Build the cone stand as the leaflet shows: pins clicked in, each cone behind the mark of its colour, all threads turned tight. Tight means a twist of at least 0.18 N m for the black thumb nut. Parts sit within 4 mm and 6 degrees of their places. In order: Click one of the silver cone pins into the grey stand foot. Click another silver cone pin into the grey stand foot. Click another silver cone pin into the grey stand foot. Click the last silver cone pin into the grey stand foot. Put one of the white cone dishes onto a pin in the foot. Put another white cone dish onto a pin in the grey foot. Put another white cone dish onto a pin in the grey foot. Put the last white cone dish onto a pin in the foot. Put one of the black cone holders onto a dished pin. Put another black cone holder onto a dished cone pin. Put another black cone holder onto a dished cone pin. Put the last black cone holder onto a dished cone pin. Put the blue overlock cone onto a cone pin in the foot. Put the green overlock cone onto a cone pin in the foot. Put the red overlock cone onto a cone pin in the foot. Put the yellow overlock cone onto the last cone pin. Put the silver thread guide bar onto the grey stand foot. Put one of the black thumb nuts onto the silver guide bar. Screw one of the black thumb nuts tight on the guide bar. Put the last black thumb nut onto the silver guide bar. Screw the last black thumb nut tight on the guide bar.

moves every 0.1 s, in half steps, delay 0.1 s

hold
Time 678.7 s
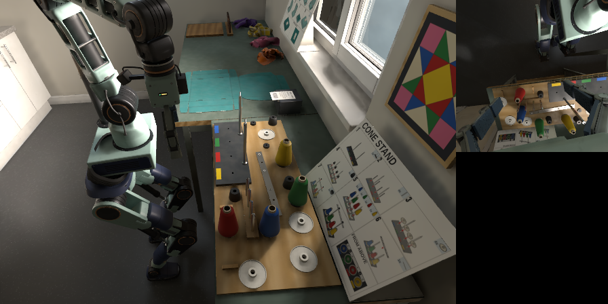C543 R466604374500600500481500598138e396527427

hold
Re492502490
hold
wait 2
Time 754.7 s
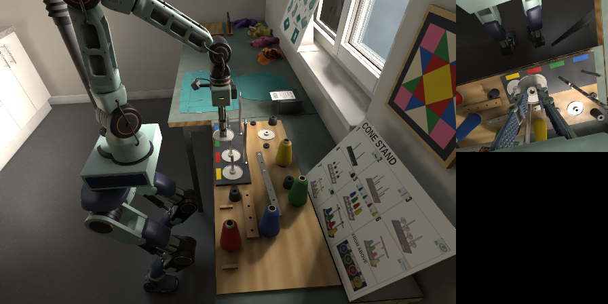C543 R494641433500600498494501600023e420526418

R517514592
R517514580503500499500
R514510562
R509508543
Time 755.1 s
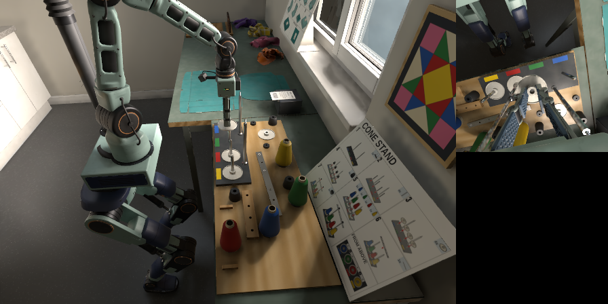C543 R498644452499600499494501600023e427527428

R505504526
R504502516
hold
hold
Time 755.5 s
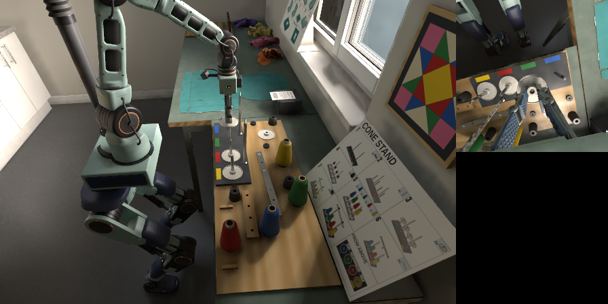C543 R499645458499600500494500600023e430528432

hold
hold
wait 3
R501512498
R501524498501500503500
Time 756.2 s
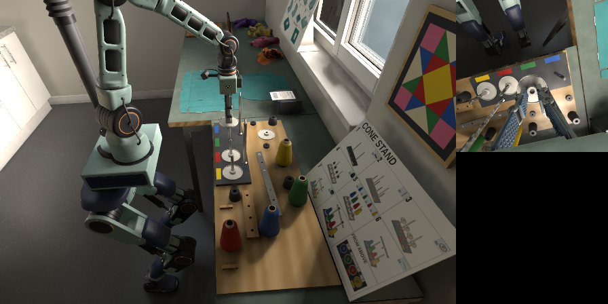C543 R499645457499600500494500600023e430528432

R501526498
R500522500
R498528499
R500538500
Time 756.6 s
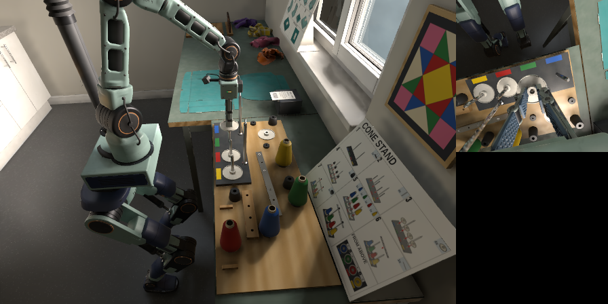C543 R500650457498600500494500600023e432529435

R500550500e519512530
R500558500
R500556500
R499546497
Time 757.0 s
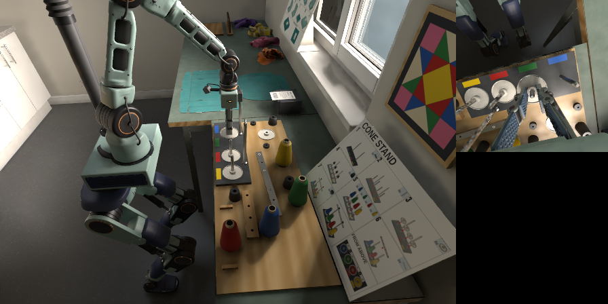C543 R499660457498600500494500600023e437532441

R498534499
R500526500
R500518500
R500512500
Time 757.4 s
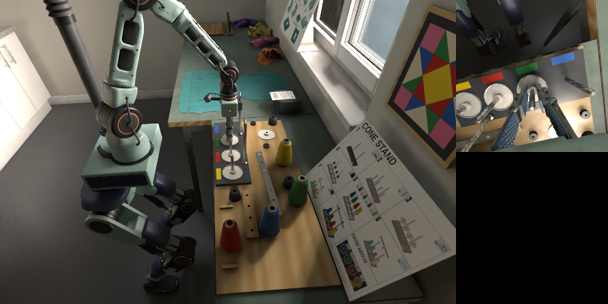C543 R499669457498600500494500600023e442535445

hold
hold
R500500500
hold
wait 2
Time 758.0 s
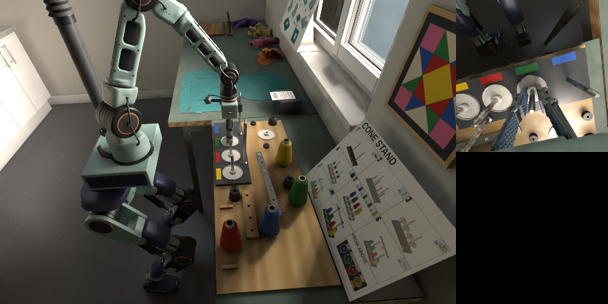C543 R499670457498600500494500600023e443535445

R500500500500500500514
R500502500
hold
hold
hold
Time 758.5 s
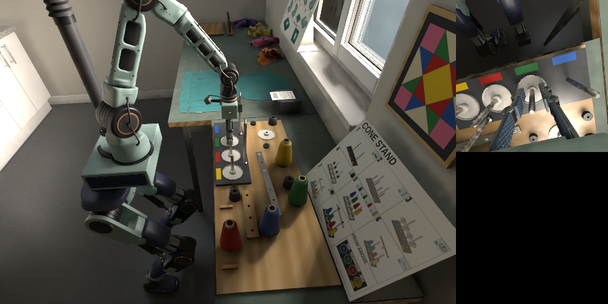C543 R499670457498600500494500600037e443535445

hold
R500476500
R500450500
R500424500
R505408499500500500503
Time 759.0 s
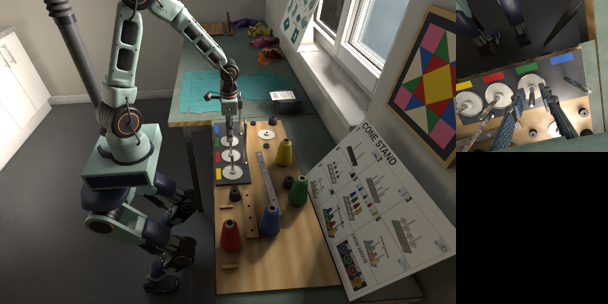C543 R499665457498600500494500600037e440533443

R521404489
R539416477
R566442465
R585470456
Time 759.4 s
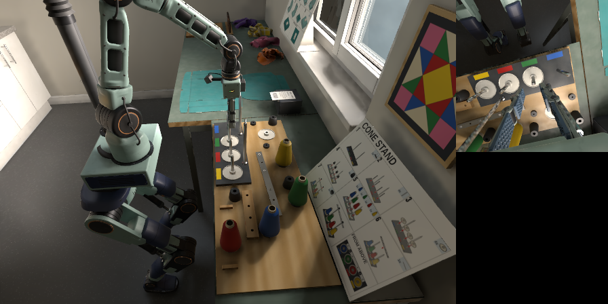C543 R504645455499600500494500600040e432529434

R596498457
R596512472
R586530508
R572544543499500497500e564548553
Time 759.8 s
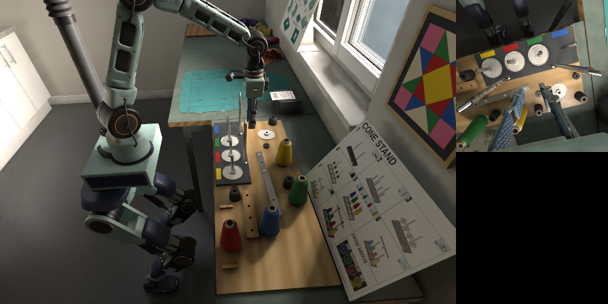C543 R523642446498600500494500600040e446535439

R552550569
R537550578
R530546574
R523538563
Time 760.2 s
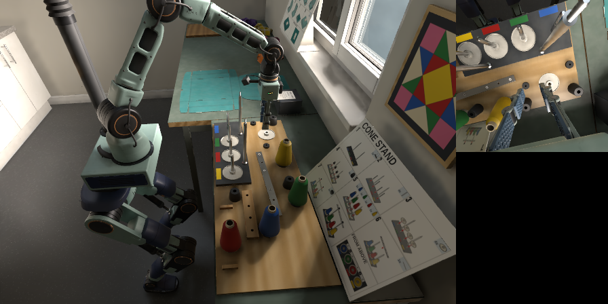C543 R536652459498600500494500600040e458545450

R516528547
R512520535
R510512522
R506506513
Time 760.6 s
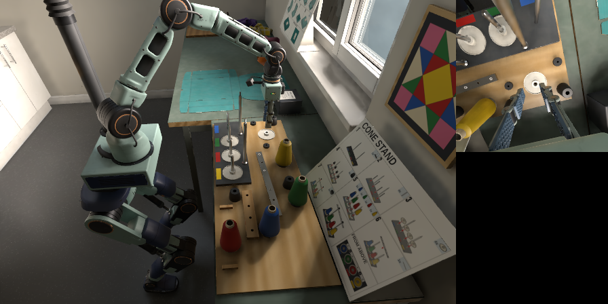C543 R540659469498600500494500600040e463552456

hold
R500502500
hold
hold
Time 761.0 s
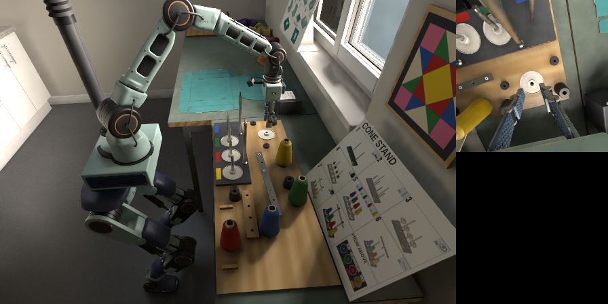C543 R541660471499600500494500600040e464553457

hold
R500518500
R498536499
R498546499
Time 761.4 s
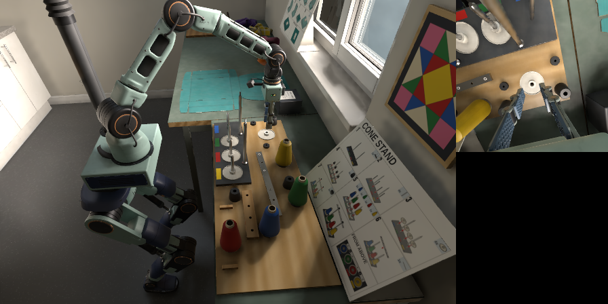C543 R541663471499600500494500600040e464553457

R500544500
R499538502
R498528499
R498518499
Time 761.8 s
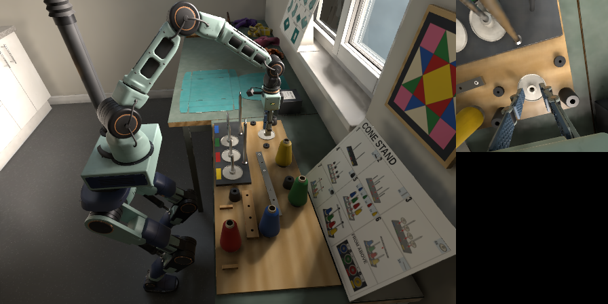C543 R541672471499600500494500600040e467557458

R500510500
R502504501
hold
R500500500
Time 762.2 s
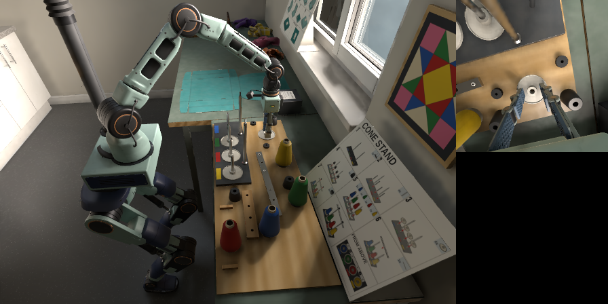C543 R541674471499600500494500600040e468558459

R500500500500500500476
hold
hold
hold
hold
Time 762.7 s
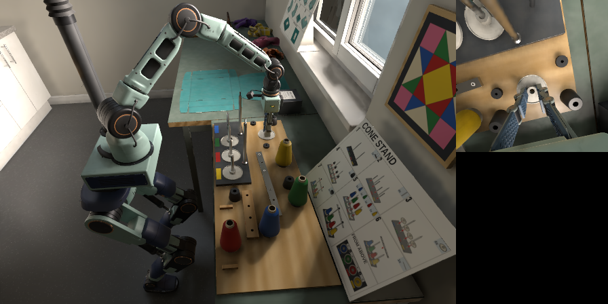C543 R541674471499600500494500600023e468558459

hold
hold
R500500500500500500490
hold
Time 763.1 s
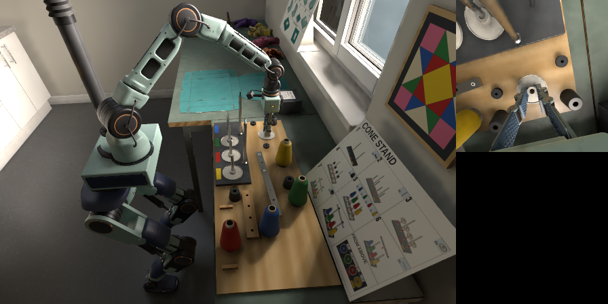C543 R541674471499600500494500600023e468558459

hold
hold
hold
R498478503
R494456510
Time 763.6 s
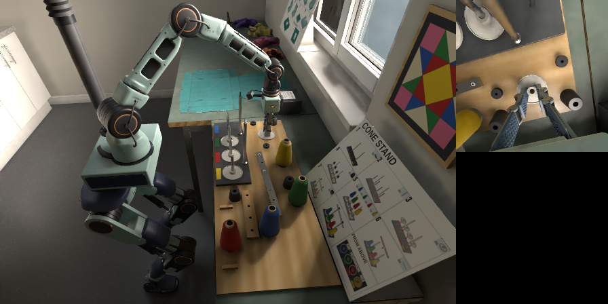C543 R541673471499600500494500600022e468558459

R480442533
R469440556
R462438568
R459438569
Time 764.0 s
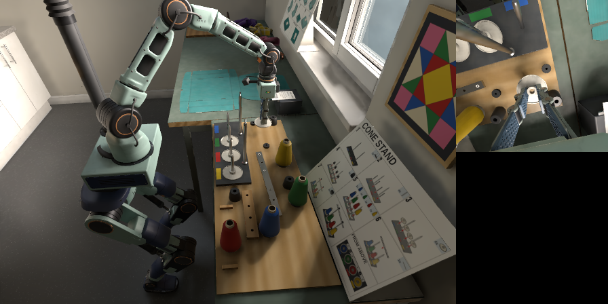C543 R536660480499600500494500600022e461553459

R455438566e456480515
R450438561
R435450534
R418464504
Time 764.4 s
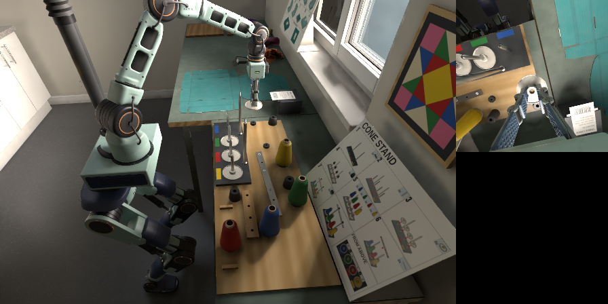C543 R525647494499600500494500600022e452547462

R416482473
R423498454
R432506450
R443504459
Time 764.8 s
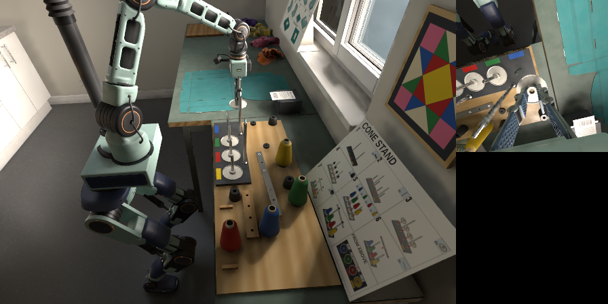C543 R508644487500600500494500600022e438537453

R459504468
R470504477
R481502484
R489500491
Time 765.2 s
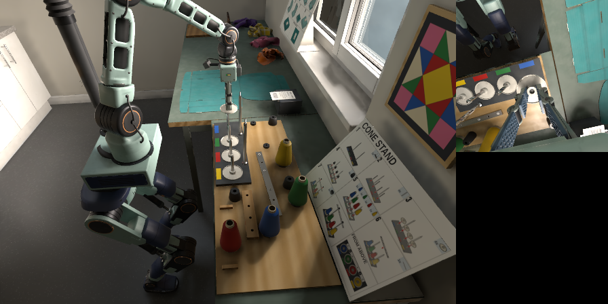C543 R499645481499600500494500600022e432532446

hold
hold
hold
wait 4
R500512500
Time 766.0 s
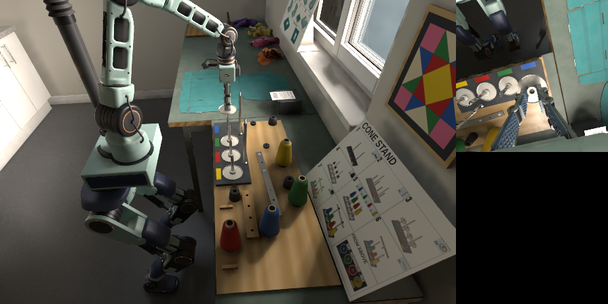C543 R498645480499600500494500600022e432532445

R501522498
R501524498
R500522500
R500530500
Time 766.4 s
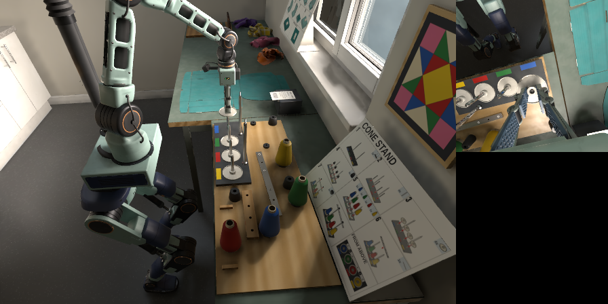C543 R498649480499600500494500600022e433533446

R500540500
R500550500
R498558499
R498554499e516518528
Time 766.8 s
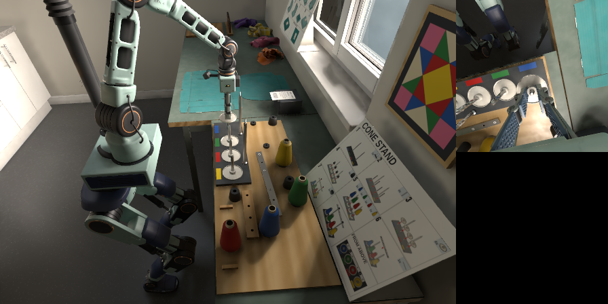C543 R498657480499600500494500600022e436535450

R500544500e512516526
R500534500
R500526500
R500516500
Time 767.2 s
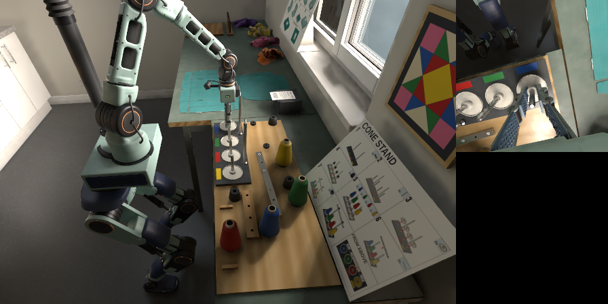C543 R498668480499600500494500600022e439538455

R500510500
hold
hold
hold
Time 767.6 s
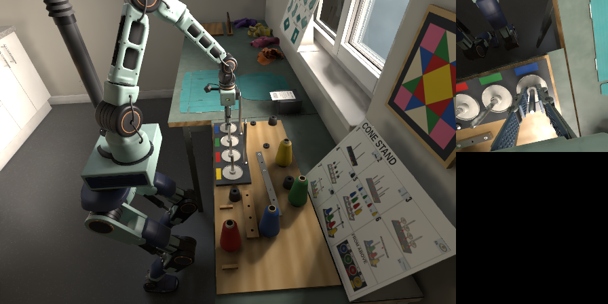C543 R498670480499600500494500600022e440539457

R500500500500500500514
hold
hold
hold
hold
